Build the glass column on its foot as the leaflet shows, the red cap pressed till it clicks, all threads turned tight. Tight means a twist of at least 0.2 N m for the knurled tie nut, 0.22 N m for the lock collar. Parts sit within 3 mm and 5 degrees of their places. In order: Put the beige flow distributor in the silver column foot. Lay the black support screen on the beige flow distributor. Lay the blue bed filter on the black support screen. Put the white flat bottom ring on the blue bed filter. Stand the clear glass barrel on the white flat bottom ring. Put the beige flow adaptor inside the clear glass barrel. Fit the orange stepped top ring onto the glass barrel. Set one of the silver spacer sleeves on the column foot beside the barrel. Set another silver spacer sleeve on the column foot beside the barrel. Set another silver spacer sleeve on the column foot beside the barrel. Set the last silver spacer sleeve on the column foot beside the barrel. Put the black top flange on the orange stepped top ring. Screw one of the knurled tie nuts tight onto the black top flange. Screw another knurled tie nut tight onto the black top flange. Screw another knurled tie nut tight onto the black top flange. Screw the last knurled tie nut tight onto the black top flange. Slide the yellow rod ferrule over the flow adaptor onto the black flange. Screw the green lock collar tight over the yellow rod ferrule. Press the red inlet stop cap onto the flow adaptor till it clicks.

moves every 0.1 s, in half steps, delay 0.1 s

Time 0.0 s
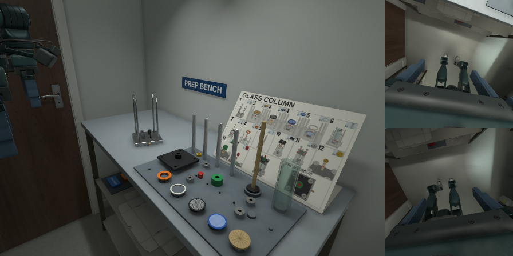C521 R420542331500600501568501426110e458500266 L386541392500600500568500427110e321504424

hold
R500494500 L500494500
R500482500e500482500 L500482500e500482500
R500464500e500464500 L500464500e500464500
R500452500e500454500 L500452500e500454500
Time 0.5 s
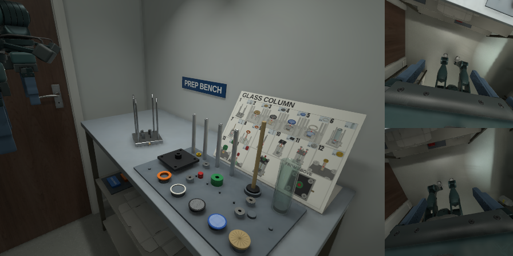C521 R420539331500600501568501426110e458499266 L386538392500600499568500427110e321503424

R500448500e498454500 L500446500e500452498
R500454500e500458500 L500454500e500458500
R500460500e500460500 L500462500e500460500
R500468500e502462500 L500468500e500464502
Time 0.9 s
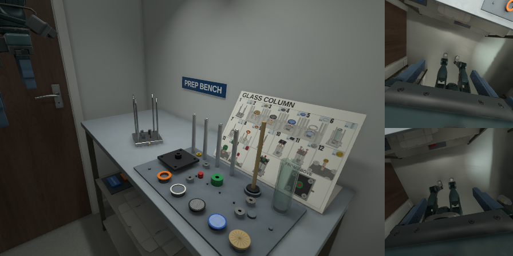C521 R420529331500600501568501427110e458489266 L386528392500600499568500427110e321493424

R500482500e502472500 L500480500e498472502
hold
hold
hold
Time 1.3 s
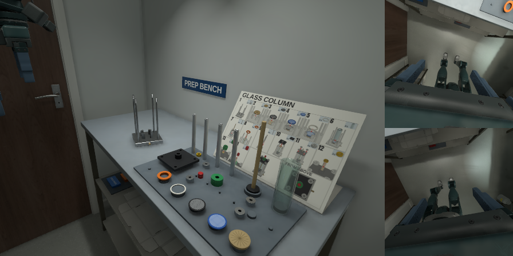C521 R420526331500600501568501427110e459483266 L386524392500600500568500427110e321488424

hold
hold
B504501505
B513504515
B524507530
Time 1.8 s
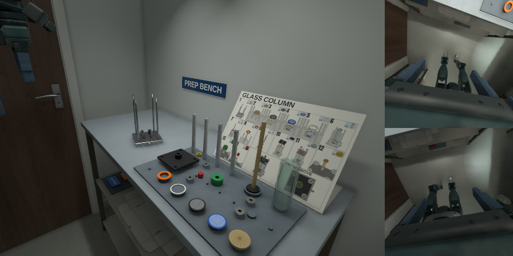C521 R420526331500600501568501427110e459483267 L386524392500600500568500427110e321488425

B535511544
B545514556
B553517565
B558519572
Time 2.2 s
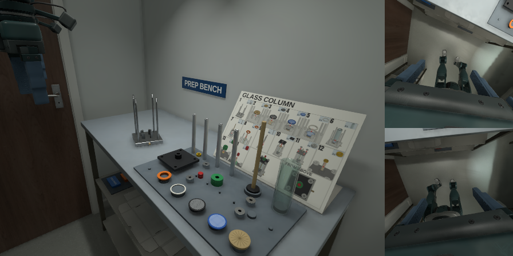C521 R422526353500600501576501435110e469483294 L381524410500600500577500436110e313488434

B561520575
B561521576
B559520574
B555519569
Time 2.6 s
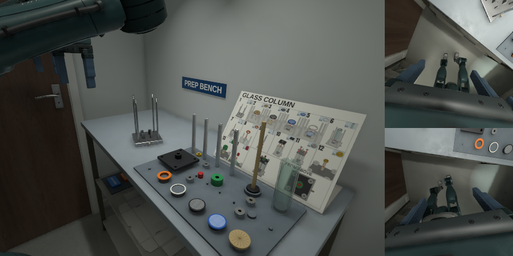C521 R421526394499600501588501453110e479483346 L369524441500600500589500454110e297488450

B548516561
B540513551
B530509538
B519506524
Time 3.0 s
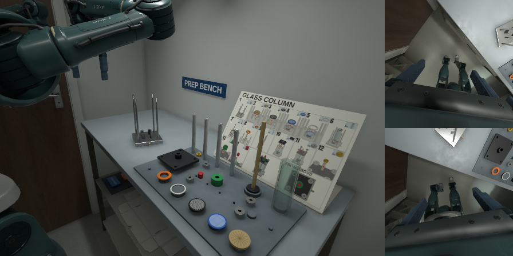C521 R412526428499600500595501470110e478483391 L352525465500600499596499471110e280488459

B508502510
hold
hold
hold
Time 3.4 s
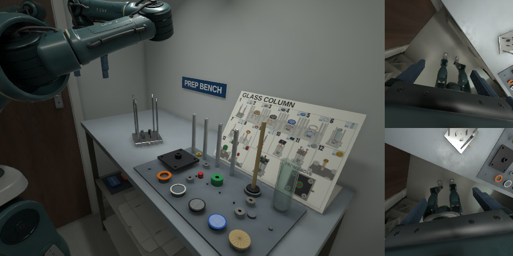C521 R409526436499600500597501475110e477483402 L348524469500600499597499475110e276488461

hold
hold
hold
hold
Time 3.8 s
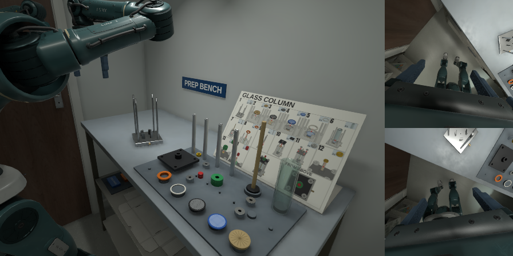C521 R410526435499600501597501474110e477483401 L348524469500600500597500475110e276488461

R508504494500502500460
R518510487500506500460
R535518475500512500460
R553524464500516500465
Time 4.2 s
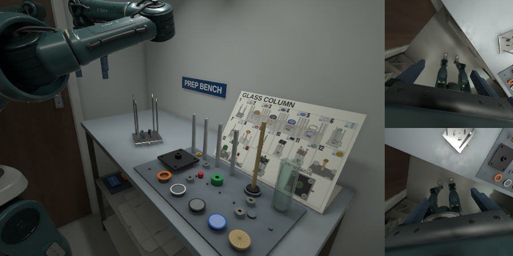C521 R411527434499600501596501473098e479484400 L348524469500600500597500475110e276488461

R569532454500522500500
R578538447500524500500
R582540443500526500500
R582540441498526500500
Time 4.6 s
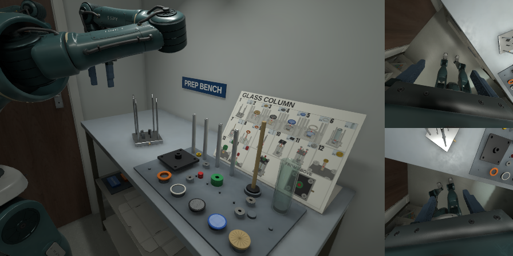C521 R425533425499600501591501459063e488492384 L348524469500600499597500475110e276488461

R582540441498526500500
R584542443500528498500
R584540443500528498500
R582540443500526498500
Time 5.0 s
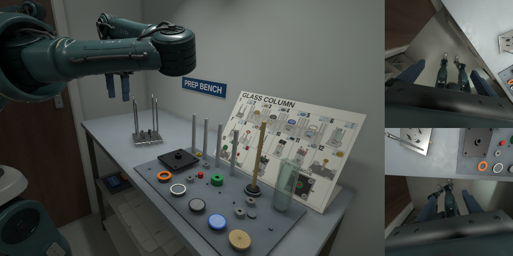C521 R443542413499600501581502442063e492504357 L348524469500600499597500475110e276488461

R582540443498526500500e468544377
R584540441498526500500e458546385
R582540441500526500500e451544396
R580540441500526498500e447530408
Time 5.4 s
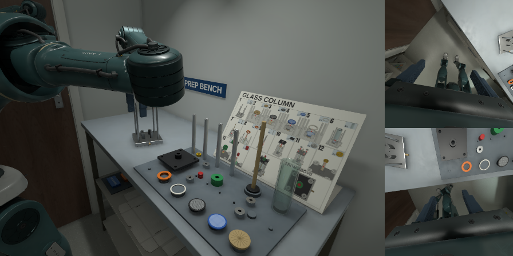C521 R461550401499600501568501427063e486513331 L348524469500600499597500475110e276488461

R578540437500528498500e443506418
R578540435500528498500
R576540431500528498500
R574538432500526500500
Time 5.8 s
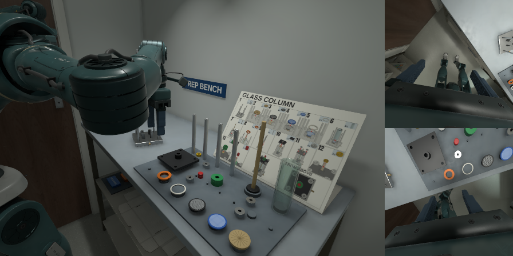C521 R478559388500600501552501415063e474517313 L348524469500600499597500475110e276488461

R570540430498526500500e455506457
R570540428500526500500e457512465
R568540428500526498500e463510473
R570540426500526498500e471506481
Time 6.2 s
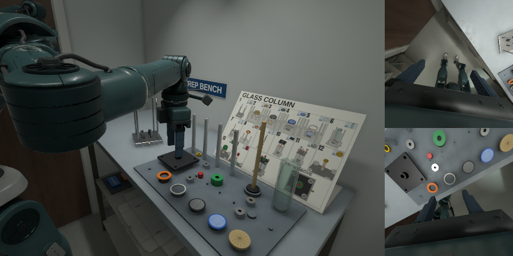C521 R493568373500600501535501406063e464518303 L348524469500600500597500475110e276488461

R568540428500526500500e477508485
R568540428500526500500e486506490
R570540428500528498500e492508496
R570540428498528498500e500510502
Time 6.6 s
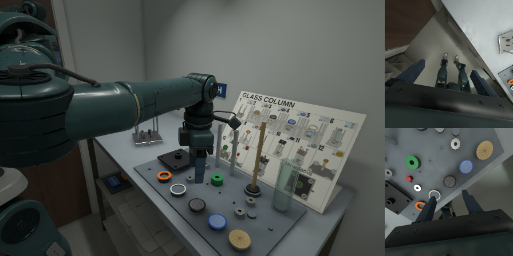C521 R508576357500600501516501401063e458520299 L348524469500600500597500475110e276488461

R570540428500526500500e506510506
R568538430500524500500e508510508
R560534438500522498500e514508512
R550530448498520498500e514510514
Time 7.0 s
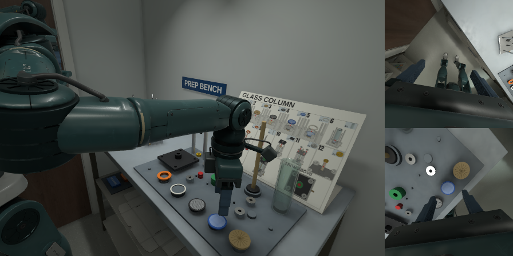C521 R523585341500600501497501400063e459522300 L348524469500600499597500475110e276488461

R535520465500514500500e512506512
R521512479500508500500e508502508
R510506490
hold
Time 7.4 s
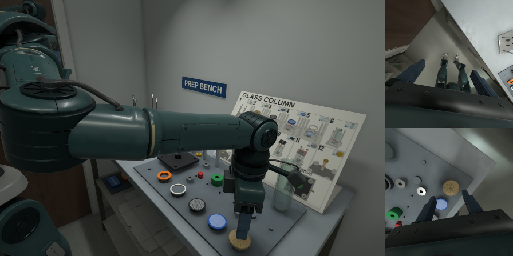C521 R531589333500600501486501401063e462523303 L348524469500600500597500475110e276488461

hold
hold
R500510500
R500520498500500498500
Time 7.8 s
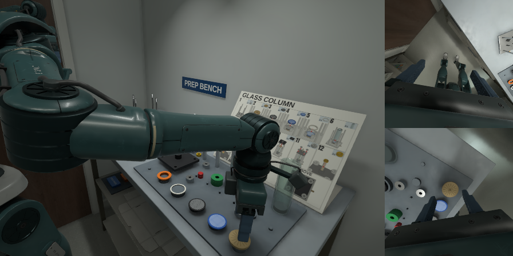C521 R531590332500600501486501401063e462523303 L348524469500600500597500475110e276488461

R502534496
R502544494
R502540498
R500528500e500514504
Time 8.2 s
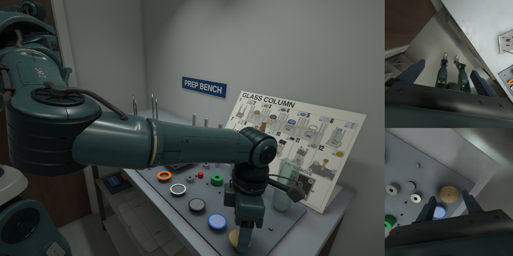C521 R532597331501600500486501401063e463525303 L348524469500600500597500475110e276488461

hold
hold
R500500500
R500500500500500500460
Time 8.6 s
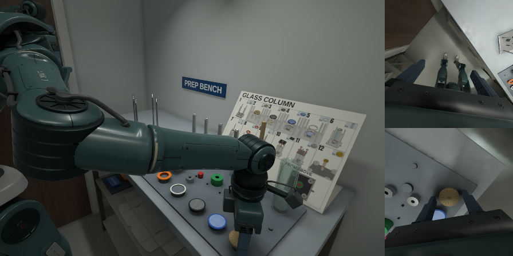C521 R532600331501600500486501401063e463527304 L348524469500600500597500475110e276488461

R502500500500500500460
R502500500500500500460
R500500500500500500460
R500500500500500500490
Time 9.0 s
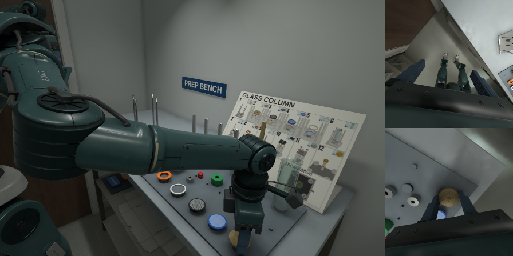C521 R532600331501600500486501401046e463527304 L348524469500600500597500475110e276488461

R500500500500500500490
R500500500500500500490
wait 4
R500490500
R498474502
R492454510
R485440525500498500500e492482488
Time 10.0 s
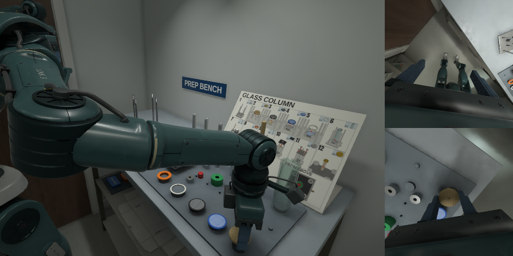C521 R532596332501600500486501401046e463525304 L348524469500600500597500475110e276488461

R470444553500494500500e492488490
R455456580500492500500e498490496
R447464594500490500500e504492502
R445468596500490500500e510496508
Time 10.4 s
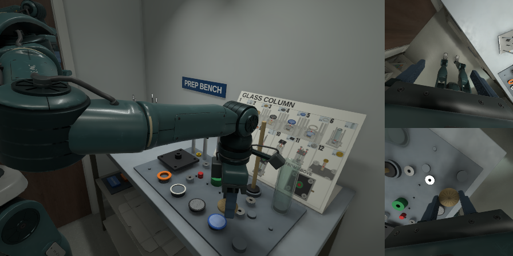C521 R524585344502600500490500400046e461522302 L348524469500600500597500475110e276488461

R447470596500490502500e518496513
R447470596500490502500e525492517
R445468596500490502500e531494525
R445468596502490500500e535496533
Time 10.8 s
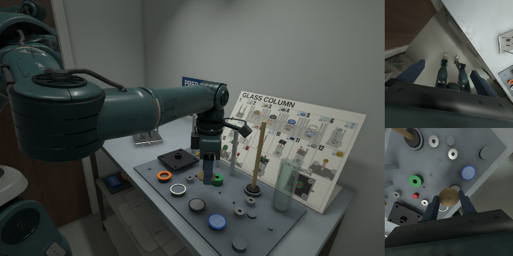C521 R513579365501600500498500400046e465521304 L348524469500600500597500475110e276488461

R447468594502490500500e537494535
R447468594500490500500e543490543
R445468596500490502500e550490556
R445470596500490502500
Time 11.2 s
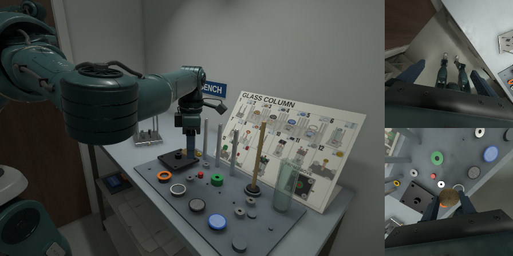C521 R501572385502600501505501400046e473519312 L348524469500600500597500475110e276488461

R445470594500490502500
R447468594502490500500
R447468596502490500500
R447468594502490500500
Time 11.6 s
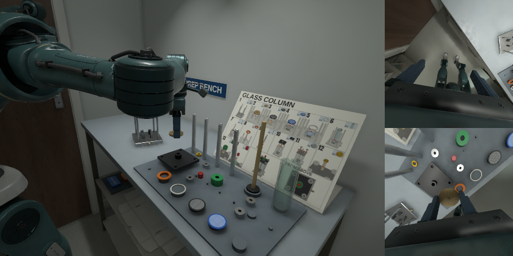C521 R489565405501600501512501401046e483515327 L348524469500600500597500475110e276488461

R447468594500490500500
R445468596500490502500
R445470594500490502500
R447468596502490500500
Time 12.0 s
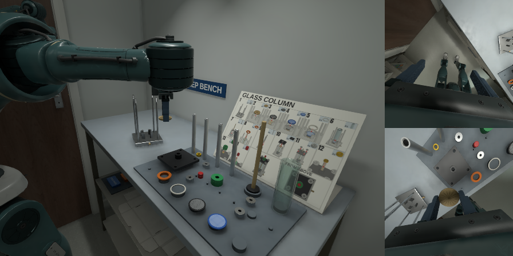C521 R477559425500600501519501402046e491509348 L348524469500600500597500475110e276488461

R447468596502490500500e502462606
R447468594500490500500e493460604
R447468594500490500500e484462607
R445470596502490500500
